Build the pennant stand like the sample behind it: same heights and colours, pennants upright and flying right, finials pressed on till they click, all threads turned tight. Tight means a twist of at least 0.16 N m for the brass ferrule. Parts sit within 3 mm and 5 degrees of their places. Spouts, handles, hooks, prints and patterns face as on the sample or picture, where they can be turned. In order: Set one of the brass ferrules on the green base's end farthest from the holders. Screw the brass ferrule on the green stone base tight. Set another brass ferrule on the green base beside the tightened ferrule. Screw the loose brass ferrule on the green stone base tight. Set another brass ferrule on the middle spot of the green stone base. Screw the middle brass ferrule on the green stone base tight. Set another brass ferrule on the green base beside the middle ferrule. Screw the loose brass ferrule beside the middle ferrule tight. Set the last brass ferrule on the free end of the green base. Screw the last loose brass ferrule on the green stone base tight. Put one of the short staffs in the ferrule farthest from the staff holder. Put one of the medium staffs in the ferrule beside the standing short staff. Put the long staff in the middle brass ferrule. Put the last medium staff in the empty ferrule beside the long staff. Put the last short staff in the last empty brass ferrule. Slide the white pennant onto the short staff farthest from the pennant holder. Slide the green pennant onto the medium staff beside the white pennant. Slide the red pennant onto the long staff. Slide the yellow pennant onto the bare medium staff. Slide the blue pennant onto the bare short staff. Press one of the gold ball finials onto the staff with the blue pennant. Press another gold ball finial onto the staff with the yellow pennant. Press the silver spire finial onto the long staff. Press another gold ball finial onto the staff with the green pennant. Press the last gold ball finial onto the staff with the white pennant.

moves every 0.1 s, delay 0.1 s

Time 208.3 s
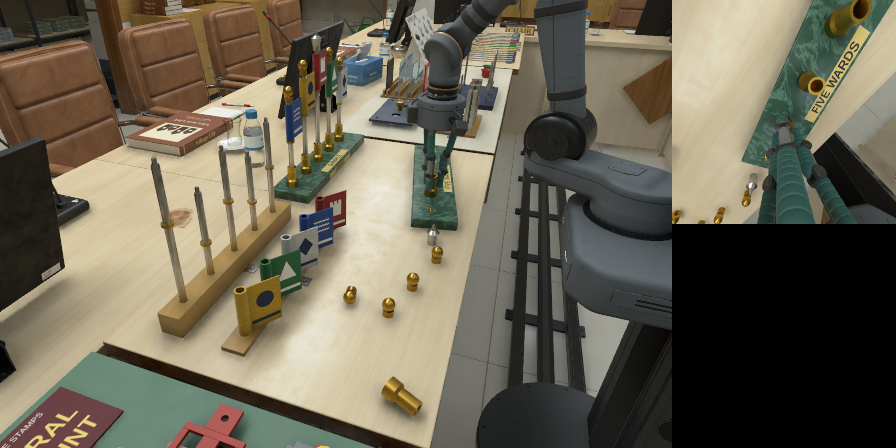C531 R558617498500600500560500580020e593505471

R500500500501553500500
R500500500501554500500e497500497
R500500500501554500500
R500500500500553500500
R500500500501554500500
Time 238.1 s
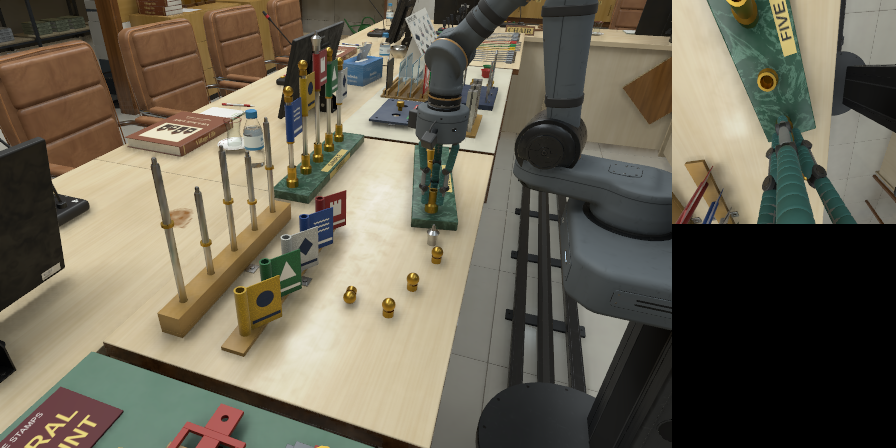C531 R555617478500600499598500518021e592503455

R500500500501556500500
R500500500501556499500
R500500500500556499500
R500500500500556500500
R500500499501556500500
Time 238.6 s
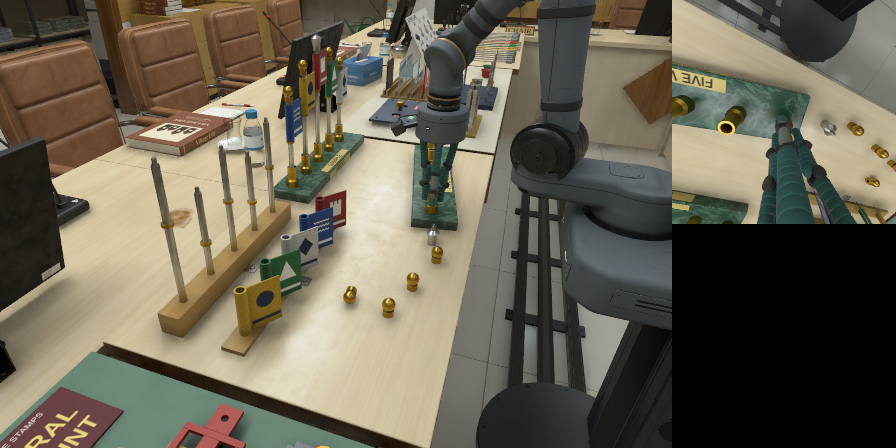C531 R555617478500600499565499424020e588503451

R500500499501556500500
R500500499500554500500
R500500500500547500500
R500500499500536500500
R500499499500521500500
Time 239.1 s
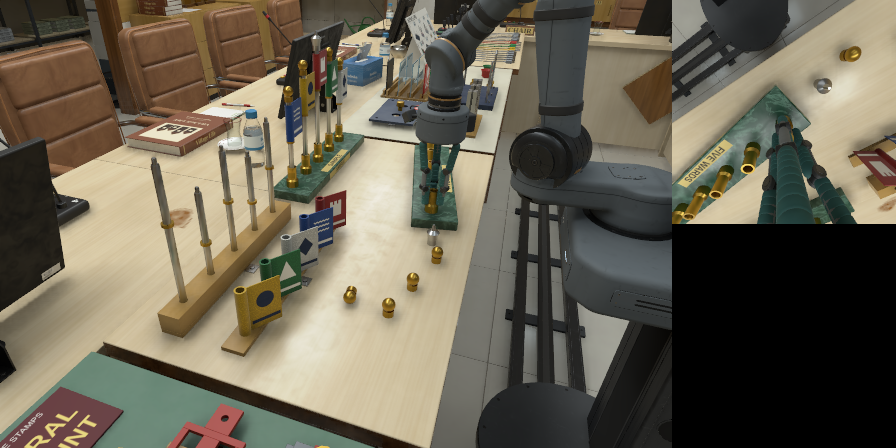C531 R555617478500600500477500403020e586504447

hold
hold
hold
R500499499500497500510
R500499499500492500506
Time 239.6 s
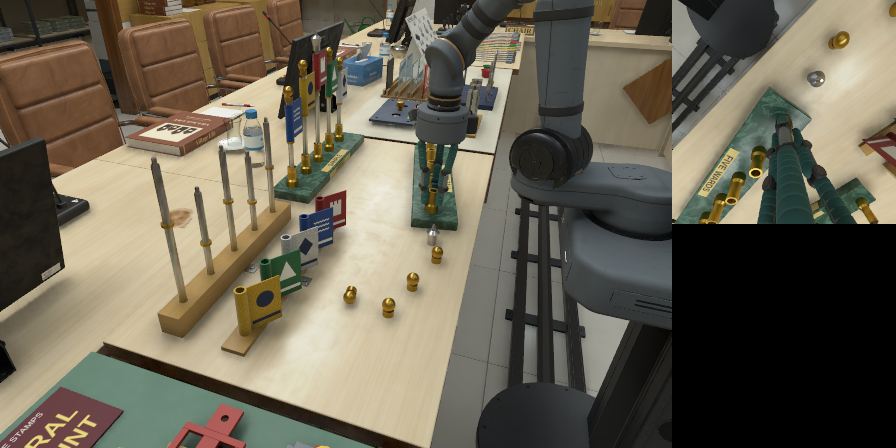C531 R555617478500600500466500406021e585504446

R500500500500482500500e504499505
R500500501500470500500
R501500501499458500500
R500500500499449500500
R500500500500445500500
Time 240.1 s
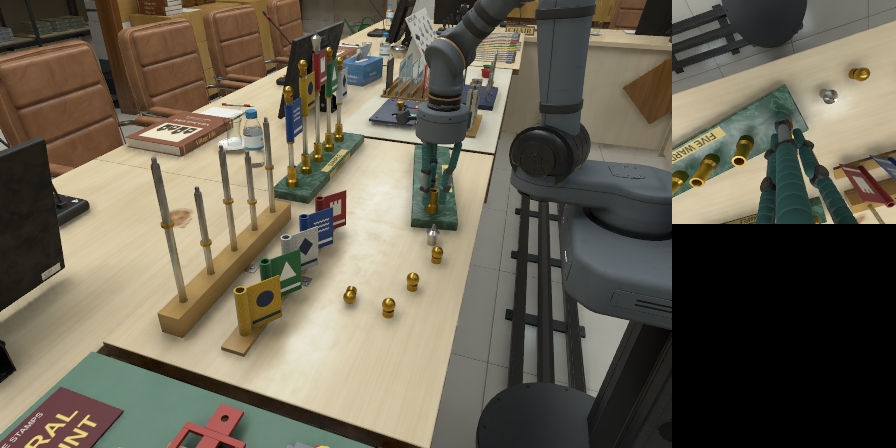C531 R555617478500600500517500402027e587503448

R500500500500444500500
R500500500499444500500
R500500500499444500500
R500500500499444500500
R500500500499444500500
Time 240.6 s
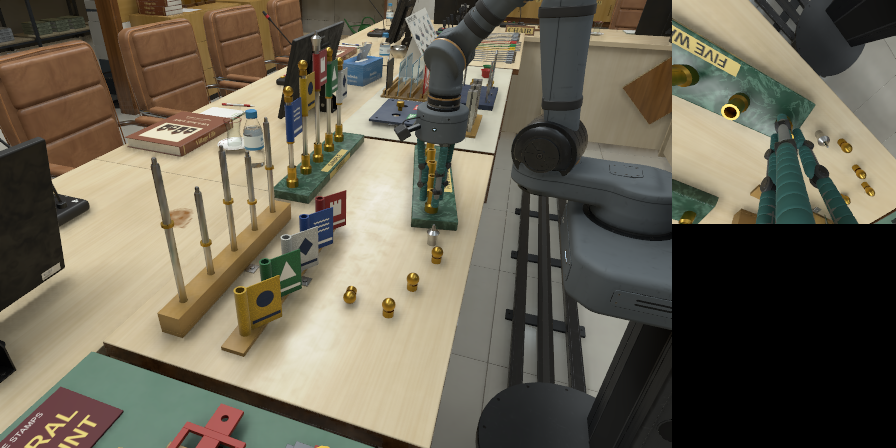C531 R555617478501600500594499465027e589503452

R500500500499444500500
R500500500499444501500
R500500500499444501500
R500500500500444500500
R499500501500444500500
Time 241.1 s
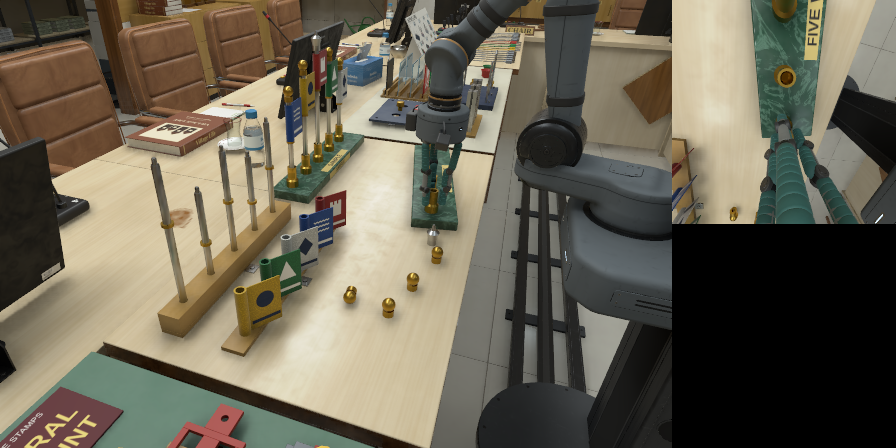C531 R555617478500600500578500563027e593503456

R499500500499444500500
R500500500499444500500
R501500500499444500500
R500500500499445500500
R500500500499445500500
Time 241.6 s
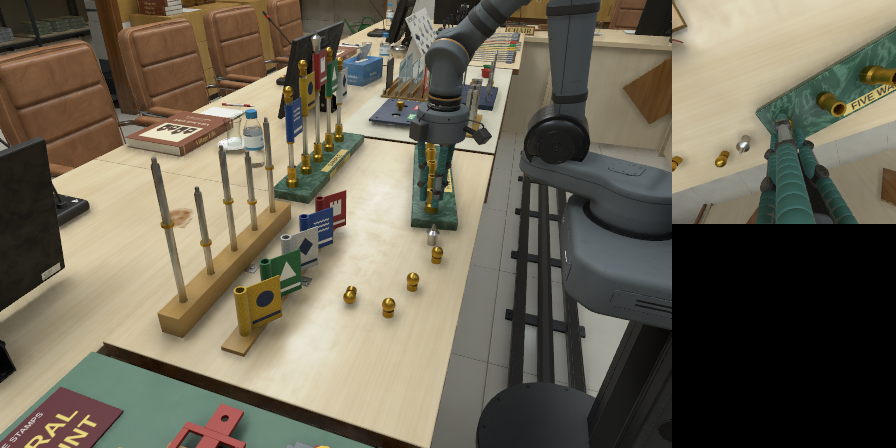C531 R555617478500600500485500599027e595503460

R500500500500444500500
R500500500500444500500
R500500500500444500500
R500500501499444500500
R500500501499444500500
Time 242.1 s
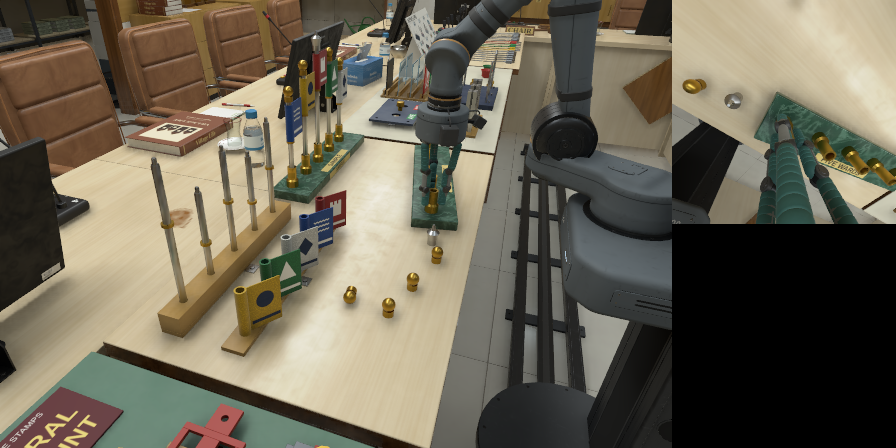C531 R555617478500600500404500528027e597504465

R500500500500446500500
R500500500500453500500
R500500500500464500489
hold
R500500500500500500500
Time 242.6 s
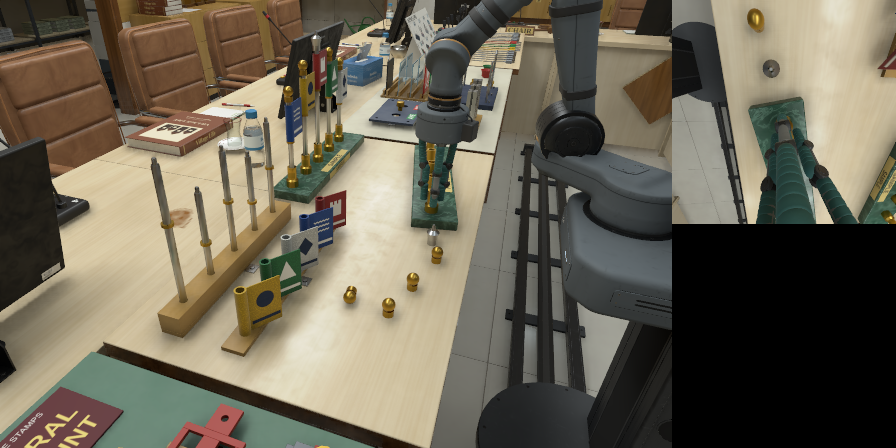C531 R555617478500600500410500457022e598504467

R500500500500517500500
R500500500500530500500
R500500500500542500493
R500500500500551500504
R500500500500555500500
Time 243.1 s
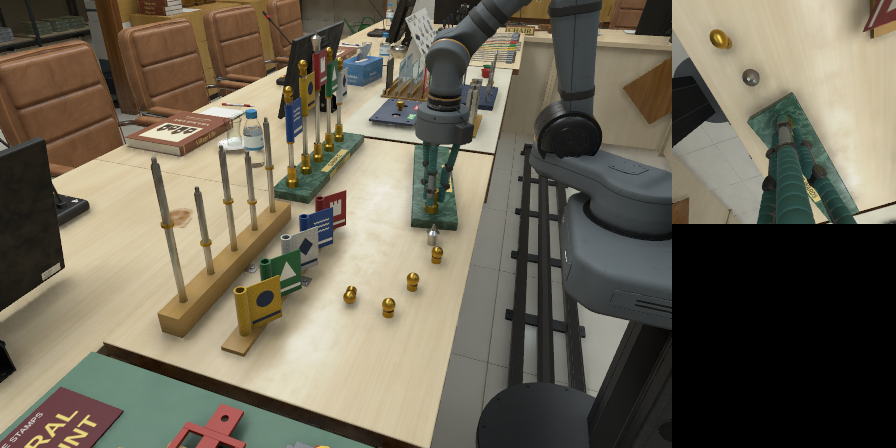C531 R555617478500600500401500516021e597504465

R500500500500556500500
R500500500500556500500
R500500500501556500500
R500500500501556500500
R500500500500556500500
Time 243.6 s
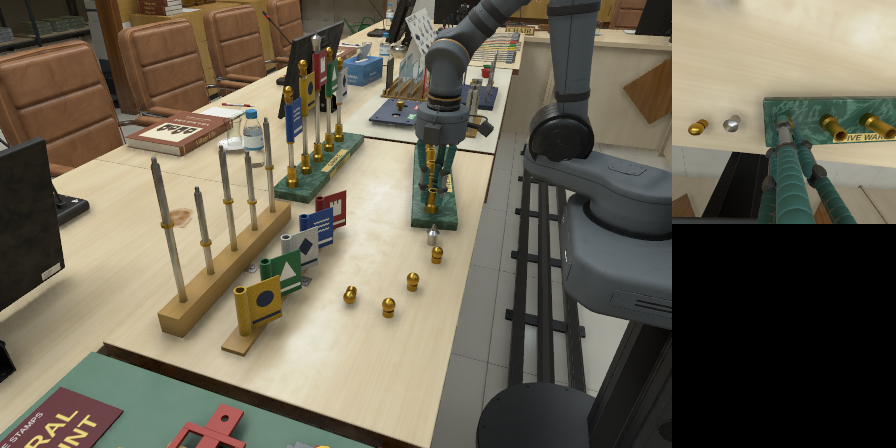C531 R555617478500600500463500593021e596503462

R500500500500556500500
R500500500500556500500
R500500500501556500500
R500500500501556500500
R500500500501556500500
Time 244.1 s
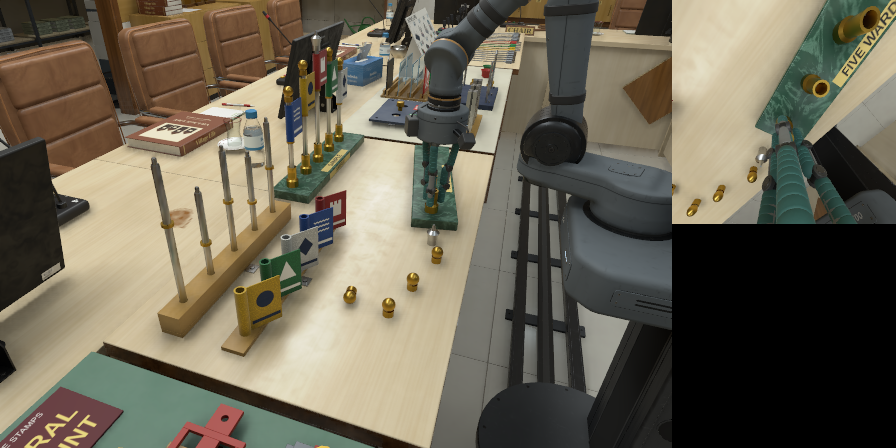C531 R555617478500600500553500585021e594503459

R500500500500556500500
R500500500500556500500
R500500499501556500500
R500500499501556500500
R500500499501556500500
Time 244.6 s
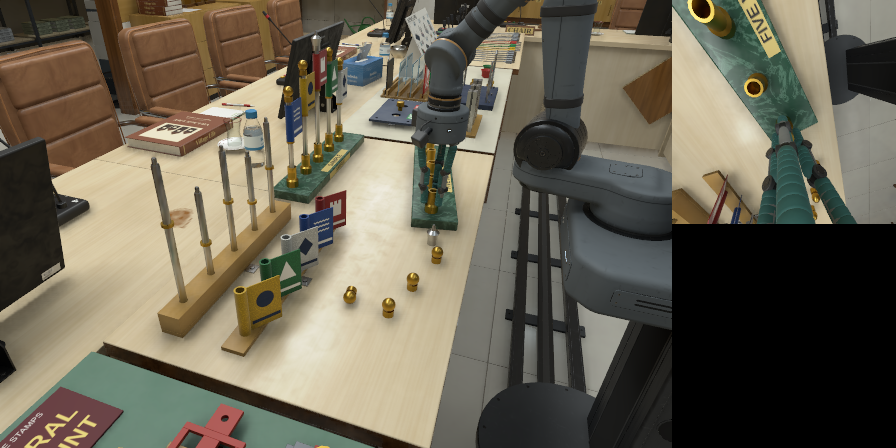C531 R555617478500600500599500487021e590503453

R500500500500556500500
R500500499500556500500e495500495
R500500499500556499500
R500500499500556499500
R500500499501556499500
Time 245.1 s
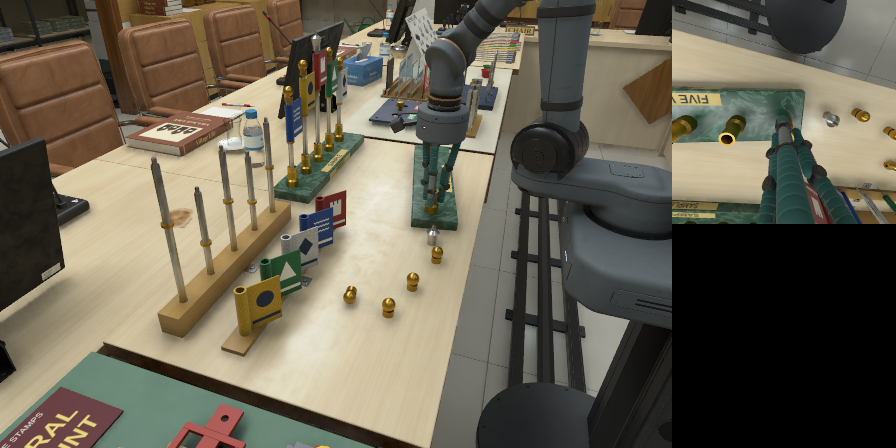C531 R555617478500600500539500408021e588503449

R500500499500555500500
R500500499500547500500
R500500499500536499500
R500500500500520499500
R500500500500507500500
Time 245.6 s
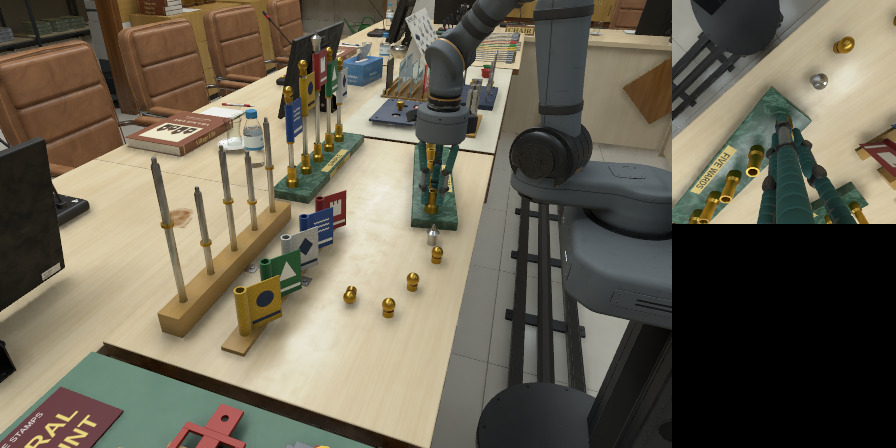C531 R555617478500600500468500405021e585503447

hold
hold
R500500499500497500510
R500500499500493500506
R500500500500482500500
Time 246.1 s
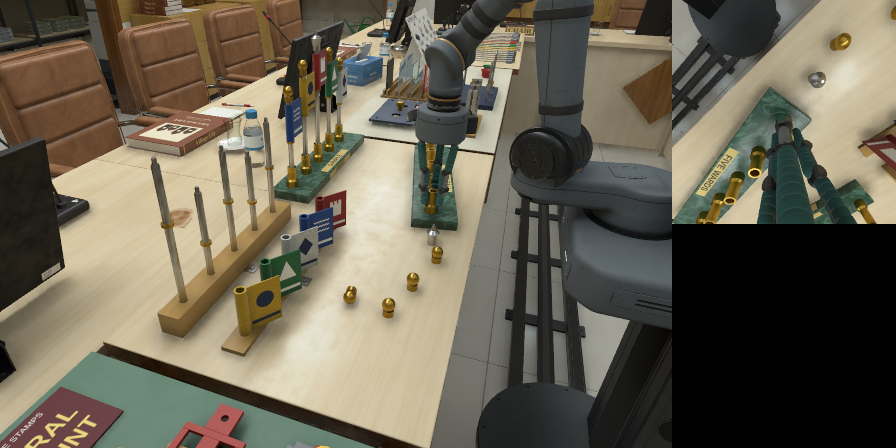C531 R555617478500600500469500405024e585503447

R500500501500470500500
R500500501499458500500
R500500500499449500500
R500500500500445500500
R500500500500444500500e509500509
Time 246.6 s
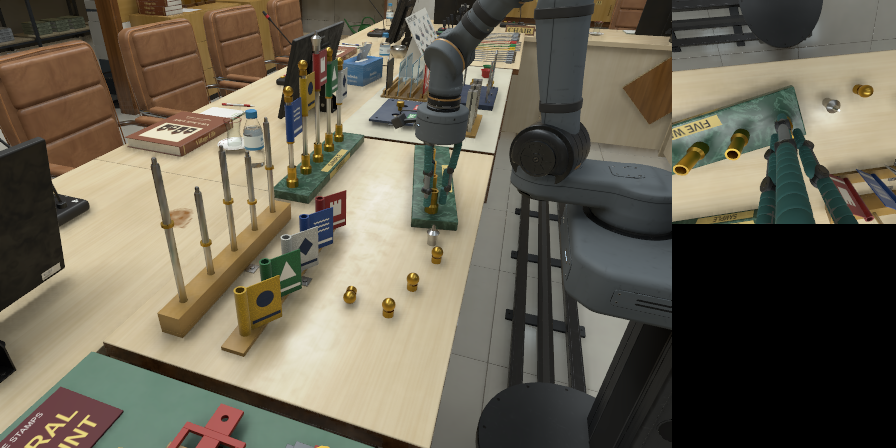C531 R555617478501600500547500412027e587503449

R500500500499444500500
R500500500499444500500
R500500500499445501500
R500500500499444500500
R500500500499444500500
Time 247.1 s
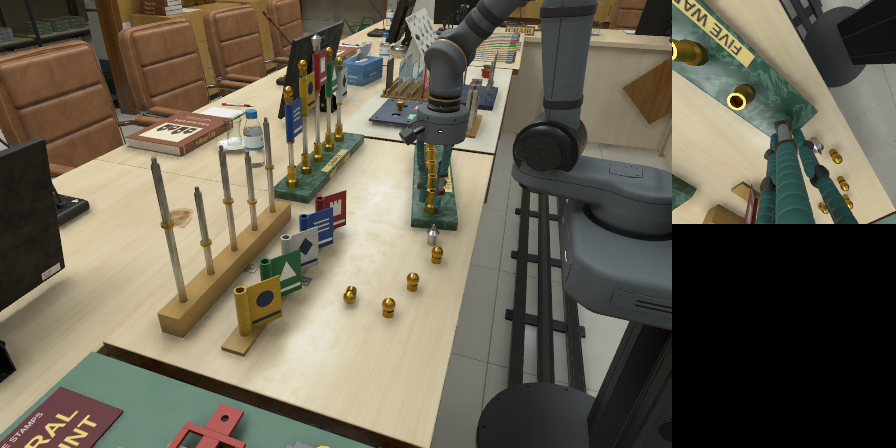C531 R555617478501600500600499496027e591503454

R499500500499444500500
R500500500499445500500
R500500500499444500500
R500500500499444500500
R500500500499444500500
